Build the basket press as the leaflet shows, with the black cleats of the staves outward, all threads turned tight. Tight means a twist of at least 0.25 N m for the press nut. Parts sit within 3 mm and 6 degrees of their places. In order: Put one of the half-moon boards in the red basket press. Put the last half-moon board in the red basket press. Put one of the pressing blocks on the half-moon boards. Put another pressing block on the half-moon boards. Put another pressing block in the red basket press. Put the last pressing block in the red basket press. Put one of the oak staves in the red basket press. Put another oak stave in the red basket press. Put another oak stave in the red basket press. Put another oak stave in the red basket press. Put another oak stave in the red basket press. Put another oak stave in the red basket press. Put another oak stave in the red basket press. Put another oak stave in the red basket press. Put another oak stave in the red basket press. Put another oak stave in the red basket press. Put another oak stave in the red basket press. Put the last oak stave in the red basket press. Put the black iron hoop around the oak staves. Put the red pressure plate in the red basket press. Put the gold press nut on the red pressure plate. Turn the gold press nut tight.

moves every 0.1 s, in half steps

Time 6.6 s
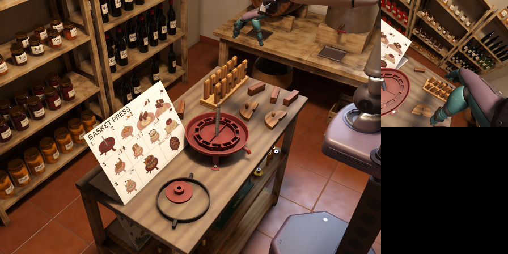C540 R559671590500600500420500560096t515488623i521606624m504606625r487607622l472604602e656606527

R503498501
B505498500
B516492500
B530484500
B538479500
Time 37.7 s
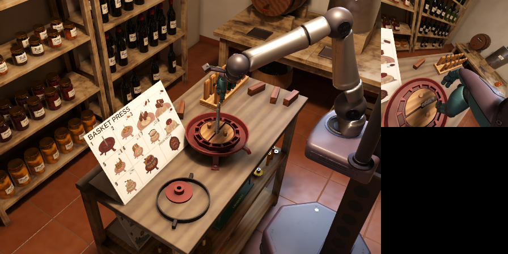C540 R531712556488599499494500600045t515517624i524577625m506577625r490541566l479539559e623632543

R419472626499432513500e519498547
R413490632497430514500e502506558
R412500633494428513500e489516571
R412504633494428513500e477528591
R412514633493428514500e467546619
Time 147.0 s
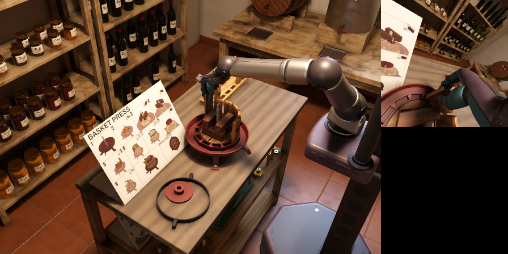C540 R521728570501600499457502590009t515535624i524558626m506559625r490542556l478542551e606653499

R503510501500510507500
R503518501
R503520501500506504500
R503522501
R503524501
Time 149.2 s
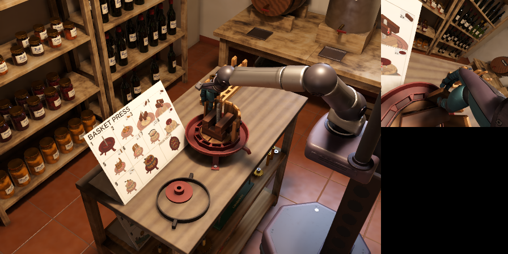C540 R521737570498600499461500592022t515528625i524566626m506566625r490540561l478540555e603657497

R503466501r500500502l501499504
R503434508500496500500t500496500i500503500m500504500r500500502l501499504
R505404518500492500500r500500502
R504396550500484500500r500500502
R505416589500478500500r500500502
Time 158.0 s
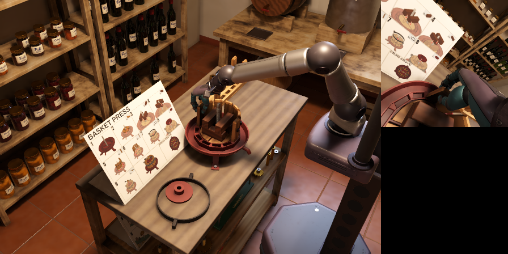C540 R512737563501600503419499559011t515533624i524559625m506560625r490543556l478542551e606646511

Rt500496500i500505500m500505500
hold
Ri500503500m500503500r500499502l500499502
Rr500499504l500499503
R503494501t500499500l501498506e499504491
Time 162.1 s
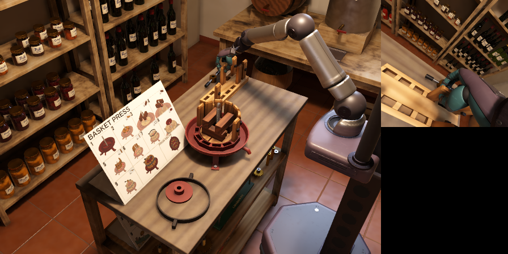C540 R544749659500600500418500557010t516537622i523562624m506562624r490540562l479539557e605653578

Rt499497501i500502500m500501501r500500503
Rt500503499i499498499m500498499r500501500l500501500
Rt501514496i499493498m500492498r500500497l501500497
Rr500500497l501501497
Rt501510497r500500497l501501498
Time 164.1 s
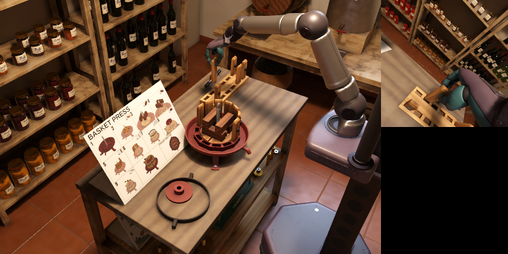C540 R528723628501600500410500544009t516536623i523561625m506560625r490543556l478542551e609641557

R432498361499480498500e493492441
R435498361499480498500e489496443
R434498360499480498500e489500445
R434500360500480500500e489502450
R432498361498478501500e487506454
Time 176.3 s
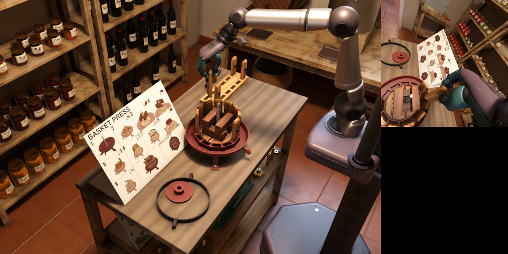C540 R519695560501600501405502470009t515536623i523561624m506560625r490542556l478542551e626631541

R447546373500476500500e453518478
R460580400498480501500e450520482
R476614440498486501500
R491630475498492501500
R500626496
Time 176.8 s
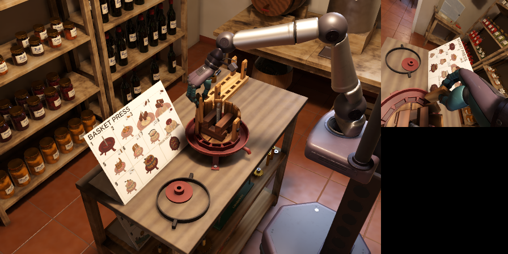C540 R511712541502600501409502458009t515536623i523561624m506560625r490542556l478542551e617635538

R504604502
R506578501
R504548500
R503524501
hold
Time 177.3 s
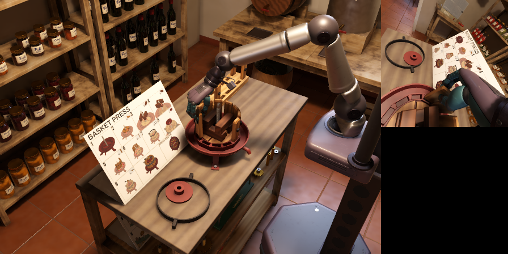C540 R511729541501600501410502457009t515536623i523561624m506560625r490542556l478542551e612637540

hold
hold
R500500500503494501500
R498506501504490500500
R498512501504490500500
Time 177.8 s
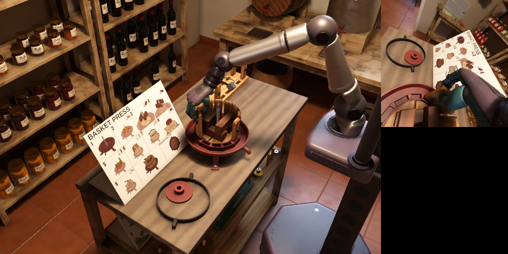C540 R510729541501600502411502455009t515536623i523561624m506560625r490542556l478542551e611638541

R501516502i499495499m500492496r500501499
R504518500
R504522500
R504526500
R504530502
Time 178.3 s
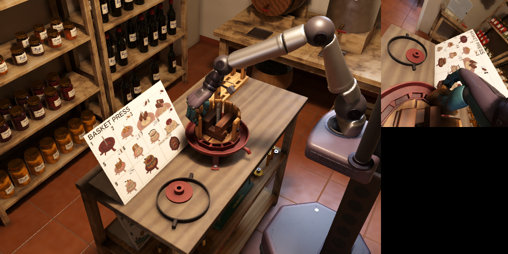C540 R510733541501600503412502453009t516536623i523561625m507559624r490543556l478542551e609639541

R502528503
R502522503
Rt499513495m499494498
hold
R505518508t500513495i500494498m499495499
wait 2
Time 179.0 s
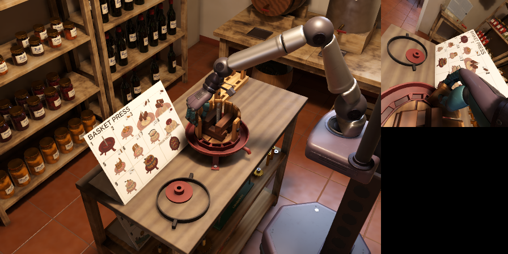C540 R510734540500600503412501453009t517536623i523560624m506559623r490543556l478542551e608639542

R505506508
R505496508
R504494507
hold
hold
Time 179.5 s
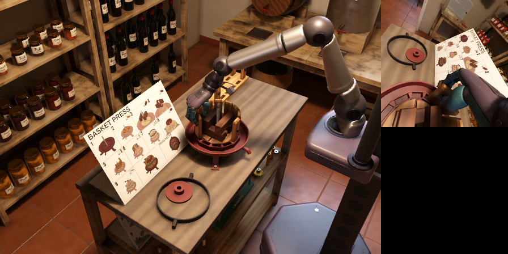C540 R510734541501600503412503453009t516535623i523560624m506559624r490543556l478542551e609639542

hold
hold
R504492502496496500500
R504486502491492501500
R505480504482488502500e495504522
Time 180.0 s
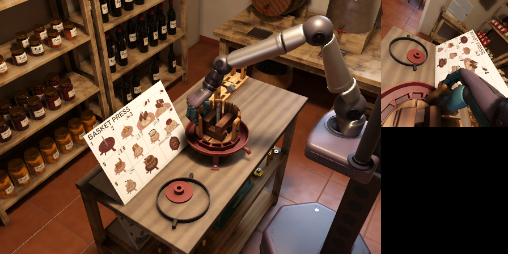C540 R510733541501600501413502451009t516536623i523561624m506559624r490543556l478542551e609639543

R507480500477482501500
R511484491481472500500t501513496m500493497
R514488481490464499500
R517492475496458500500
R520496473498456501500
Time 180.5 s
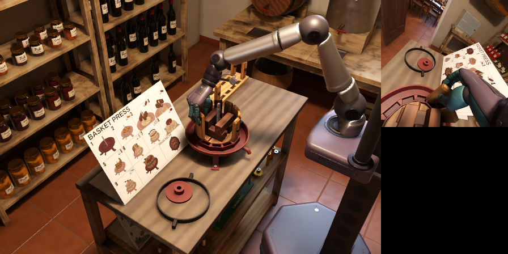C540 R512730538502600491427496432009t516536623i523560624m506559624r490543556l478542551e607641548

R525498477500456500500
R528500480500458500500
R525500484500462500500
R523502488500468500500
R515500493500480500500
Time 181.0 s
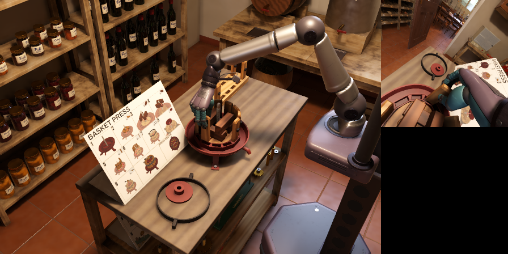C540 R517731534505600492449496414009t516536623i523561624m506559624r490543556l478542551e605643550

hold
hold
hold
R504502500499500503500
R507506500498502504500
R507512500496502505500
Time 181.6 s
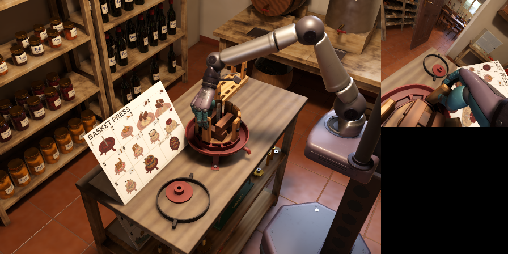C540 R518732534504600492450495413009t516536623i523561624m506559624r490543556l478542551e605643551

R504514500498502504500
R503520501
R503524501
R503526501
R503526501
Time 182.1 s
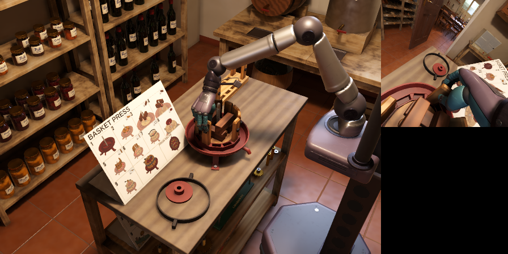C540 R518736534503600491450493414009t516536623i523561624m506559624r490543556l478542551e604644552

R503520501
R503514501t502513495m499492496
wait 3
Rt501510497i499496499m500494498
Rt500503499i500499499m500498499
Rt500499500i500501500m500501500
Rt500497500i500503500m500503500
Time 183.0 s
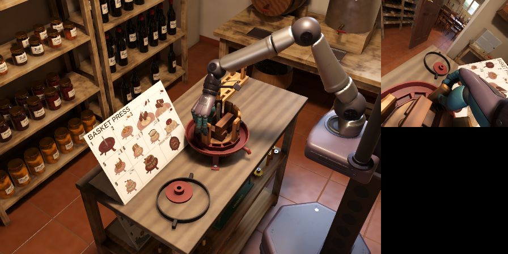C540 R518739534502600491450493414011t517534623i523561624m506559624r490543556l478542551e602645553

Rt500498500i500502500
hold
R503494501t500498500m500501500r500499502l500499501
R503474501t499497501i500501501m500502501r500498506l500498504
R503448501500502500500t499493501i500505501m500507501r500499504l500499503
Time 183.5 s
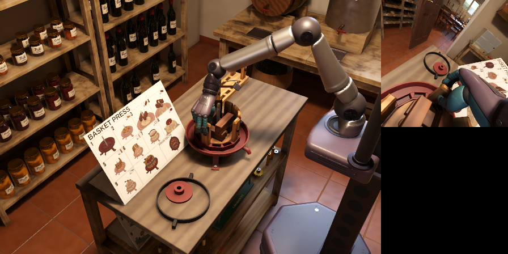C540 R518738534503600491450493414016t517531624i523564625m506562624r490542558l478541552e603644552

R503410508500512500500t499494501r500497504l501499506
R500384522503526501500t499495500i500504500r500499505e552462474
R492378555503540501500l501499504
R486394590503550501500
R480432624503558501500r500500502
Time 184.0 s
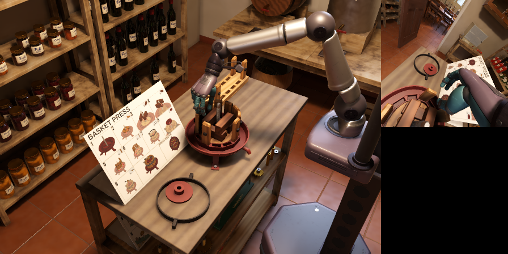C540 R516717541501600492434494425029t515525624i524569625m506569625r490540565l479539559e612638549

R478464644503564501500l500500501
R485488655504570500500r500500501
R496496657504572500500
R513498658504574500500
R527498656504576500500
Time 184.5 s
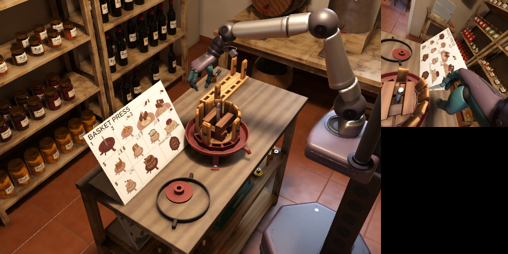C540 R513713573498600495406496466029t515525624i524569625m506569625r490540566l479539560e615637551

R543498653505576497500e512492490
R557500649505576497500e512492485
R571506640505574497500
R578518633503570498500
R573550615503566498500
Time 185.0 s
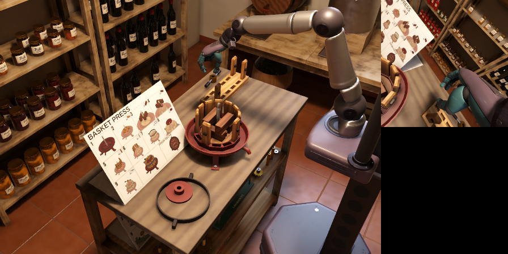C540 R523713601498600498401498515029t515525624i524569625m506569625r490540566l479539560e618635549

R563582595502560496500
R545604564502552496500
R528606537502542496500
R515588516502530499500
R506566506502518499500
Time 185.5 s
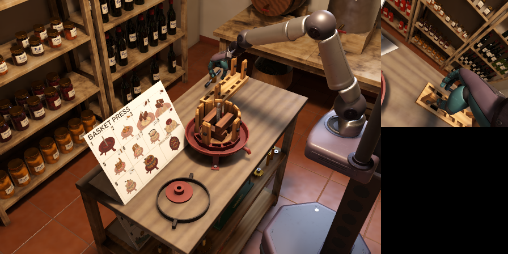C540 R534733618500600500416500554029t515525624i523569625m506569625r490540566l479539560e612638550

R504538502
R503516501500504500500
hold
hold
hold
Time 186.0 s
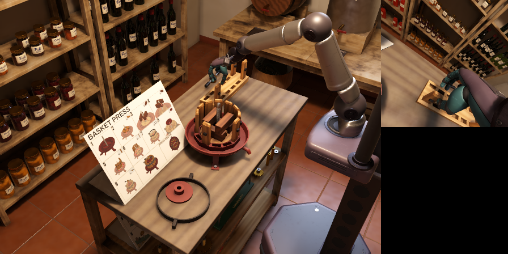C540 R534738618500600500419500558029t515525624i523569625m506569625r490540566l479539560e610640550

R503520498t500502500i500499500m500499500
R503540498502498499500t500507499i500497499m500497499r500501498l500500498
R504554500t500501500i500499500m500499500r500501500l501500500
R504548500t500507498i500497499m500497499r500500499l500500499
R504532500t500499500i500501500m500500501r500500501l500500501e489510512
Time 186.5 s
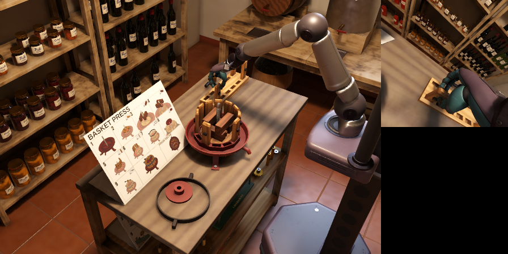C540 R534746618501600500418500557021t515530623i523566625m506566624r490540565l479539559e608641553

Rt500506499i500498500m500497500r500500499l500500499e493506504
Rt501510497i499496499m500495498r500500497l501500497
Rt500500501i500498501m500496500r500500501l500500501
Rt499499502i500498501m500497501l500500501
Rt499492502i501499501m500503501l500500502
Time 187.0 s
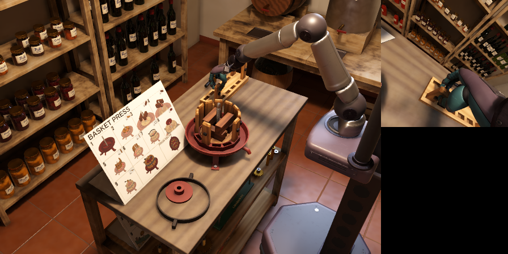C540 R534747618501600501418500557016t515532624i523564625m506562625r490540566l479539559e607642553

Ri500495500
Rt500496500i500495500
Ri500495500
Ri500495500
Ri500494500
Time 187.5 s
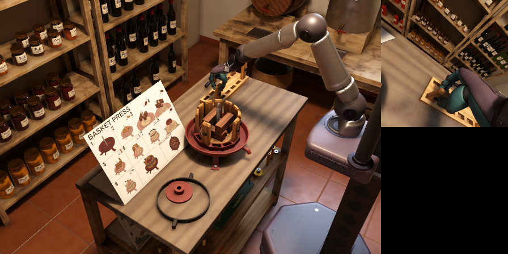C540 R534747618501600501418500557019t515528624i524557626m506566625r490540566l479539559e607642553

Ri500494500
Ri500494499m500501500
Rt501507499i499498499m500498500r500500499
Rt501514497i499496498m500495499r500500497l500500498
Rt502520495i498494497m500492498l501500497
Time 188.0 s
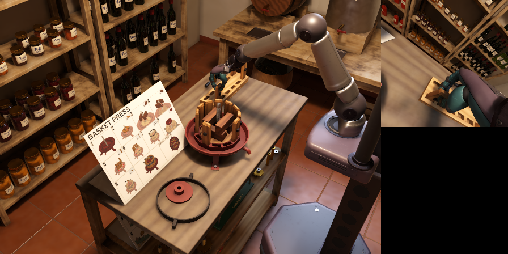C540 R534747618501600501418500557013t515531624i524555626m506563624r490540564l479539558e607642553

Rt501516495i498491496r500500497
Rt501514496i497487495m500495498r500500497l501501497
Ri497484494m500496499
Rr500500497l500500498
Rt502514496i496485495r500500497l500500498
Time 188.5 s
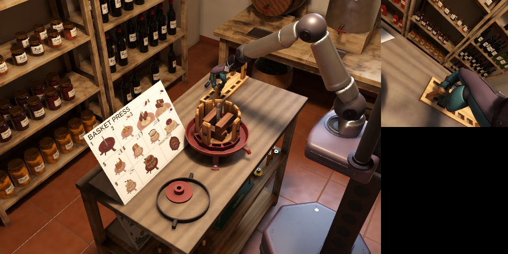C540 R534747618500600501418500557009t515532624i526555626m506558623r491540561l479540555e607642553

R502494499
R502476499t501515495m500499499r500501497l500501498
R503448501498500501500
R503410501498502501500
R504378500498508501500r499501499l500501499
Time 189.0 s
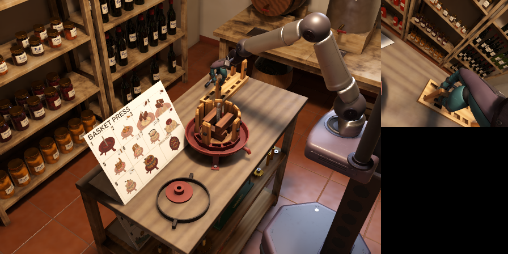C540 R534738618500600500418500558009t513532624i524554626m506559623r491541557l479541552e609640551

R502356496500516500500
R503346493500524500500e524482426
R501344487500528500500t505515496i497488495m499496499r500501499l500501499
R500346478500532500500
R501348464500536500500
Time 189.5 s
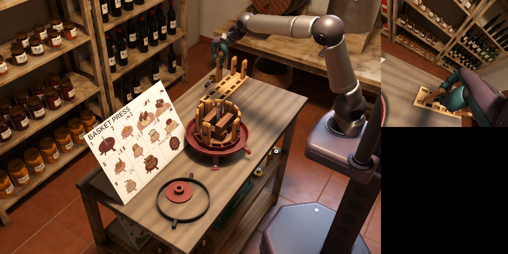C540 R534706615500600500430500572009t513532624i524554626m506559624r490542556l478542551e615636536

R500356448500538500500t506515495r500501500
R498382418500540500500
R496414391502540499500e515506417
R494452364502542499500
R492478351502542499500
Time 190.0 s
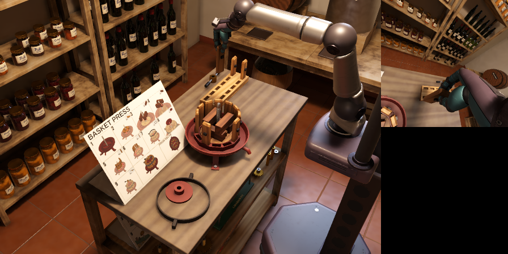C540 R533686595499600501454499589009t514532624i524555626m506559624r490543556l478542551e619636521

R492494343500542500500
R492500343500542500500
R494500342500540500500t506515495i497487494
R494502342499540498500
R492502343499538498500
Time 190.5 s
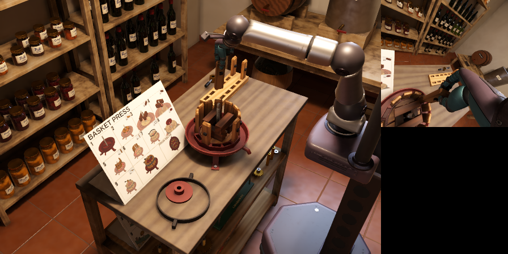C540 R531685562499600502483498599009t514532624i523555626m506559624r490543556l478542551e621642502

R492506343499536498500e478552429
R492516343499532498500
R492532351499528498500
R494568383499522498500
R496606424499516498500
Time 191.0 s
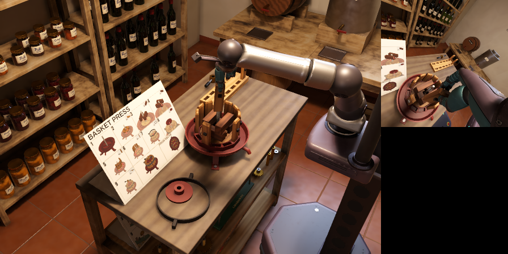C540 R529691532499600502505498600009t515532624i523555626m506558624r490543556l478542551e617652488

R500636462
R502646485
R504636495e492542465
R503618501e488542470
R503590501
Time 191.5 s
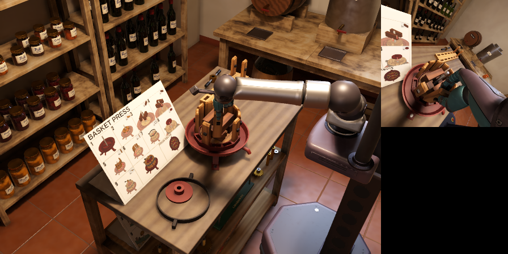C540 R529717529500600502508498600009t515532624i523555626m506558624r490543556l478542551e616661480

R503564501
R503534501
R504514502
hold
hold
R503498501500502500500
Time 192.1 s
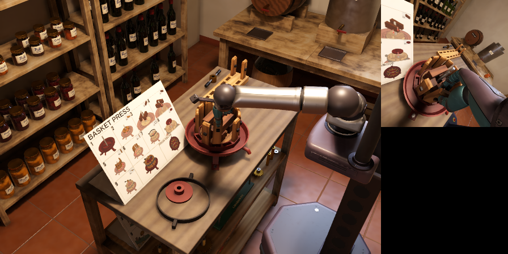C540 R529726529500600502507498600009t515532624i523555626m506558624r490543556l478542551e615664478

hold
hold
R502500499502504499500
R502502499503508498500
R500504500505512497500
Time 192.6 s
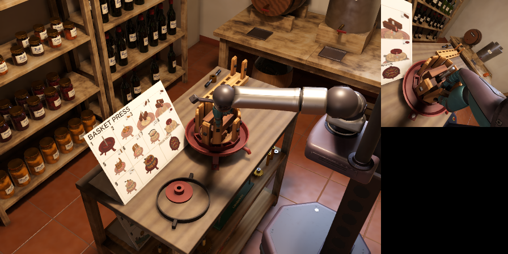C540 R529726529501600503510497599009t515532624i523555626m506558624r490543556l478542551e614665478

R500506500506514498500
R500506500506516498500t505514496i497486494
R502506499506514498500
R503512501503510498500
R503518501
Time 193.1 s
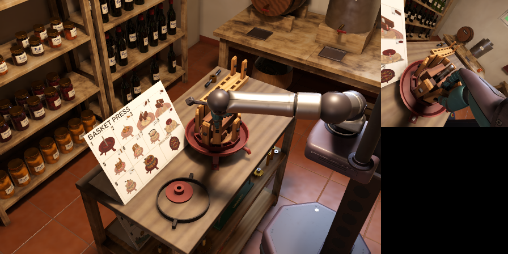C540 R528728529503600507520493598009t515532624i523555626m506558623r490543556l478542551e610669477

R503524501
R503526501
R503526501
R503526501
R501520502
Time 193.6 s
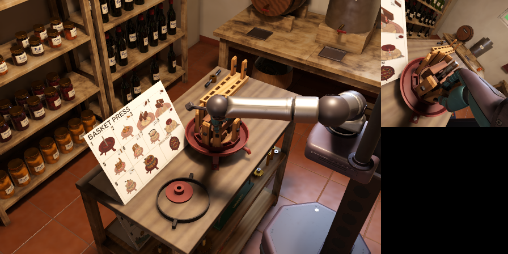C540 R528733529503600507520493598009t515532624i523555626m506558623r490543556l478542551e609671477

R501514502
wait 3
R503500501t503511497i499490496m500499499
Rt501504499i500496499
Rt500499500i500501500m500501500
Rt500497500i499503500m500503500
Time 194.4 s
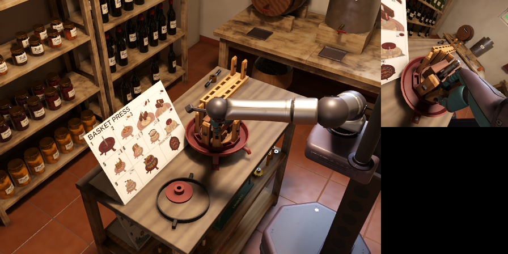C540 R528735529503600507520493598011t514531624i524556626m506559623r490543556l478542551e609672476

Rt500495500i499505500m500505501
hold
Rt500499500i500505500m500501500r500500501l500499501
Rt501501500i500506499m500501500r500498503l500498503
R503494501t501502500m500501501r500497504l501498505
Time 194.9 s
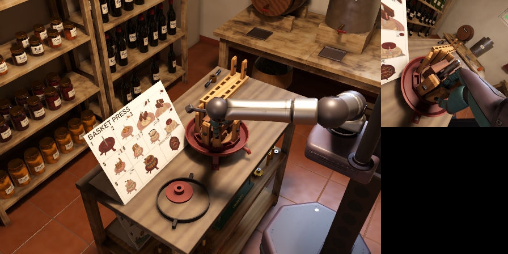C540 R528736529503600507520493598020t514527624i523562626m506563624r490543557l478541552e609672476

R503474501m501502501r500497504l500499503
R504446502i501501500r500499506l501498503
R507410515498494501500l501498503
R512384533498488501500
R525384569498482501500r500500502e534436528
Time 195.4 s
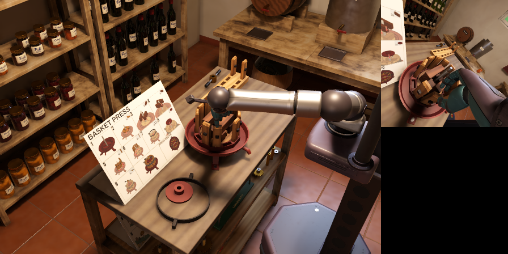C540 R529723531503600506518493598021t515529624i524565625m507565625r490540564l479538558e611666479

R535404603500478500500l500500501e538434533
R544436631500476500500r500500501
R548462645498472501500l500501501
R550482653498470501500
R552492655498468501500l500501501
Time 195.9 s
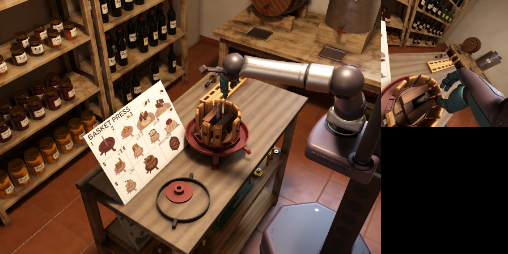C540 R536710553502600505502495600021t515529624i524565625m507565625r490540566l479539559e619651488

R550498656501468502500
R550500656501466502500
R550500656498466501500
R550500656498464501500
R550500656498464501500
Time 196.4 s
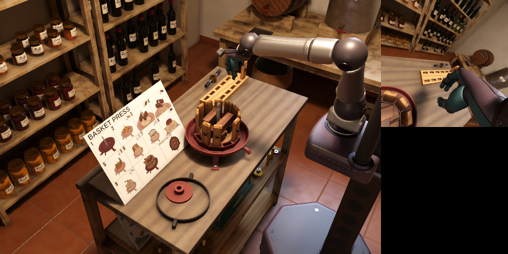C540 R547709589500600504475497597021t515529624i524565625m507565625r490540566l479539559e623638507

R549498654499464503500
R549496647499466503500e513468613
R546496639500468500500e506480603
R543498634500470500500e498488596
R541498631500470500500e494496599
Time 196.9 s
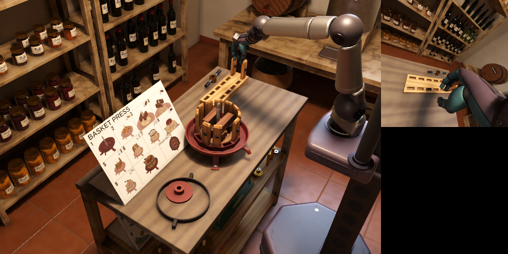C540 R556710620500600502452498588021t515529624i524565625m507565625r490540566l479539560e626632531

R544498631498470501500e490500599
R546500635498470501500
R546506639498470501500
R547522643500470500500
R548542642500470500500
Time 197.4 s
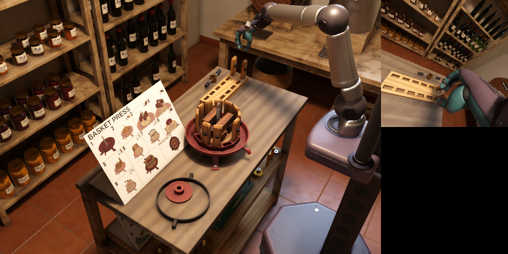C540 R564710645500600501436499576021t515529624i524565625m507565625r490540566l479539560e622634553

R545570630500472500500
R541594612501474502500
R529608579501478502500e489554605
R520608549500482500500
R510590522500486500500
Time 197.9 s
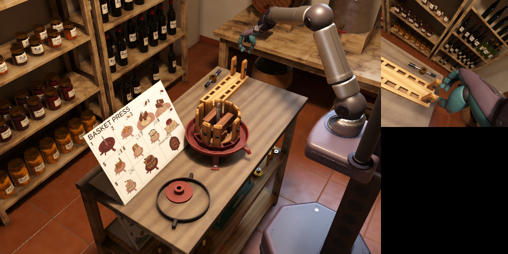C540 R571729670500600500421500562021t515529624i524565625m507565625r490540566l479539560e619644577

R505566508
R504536502501496502500
hold
hold
hold
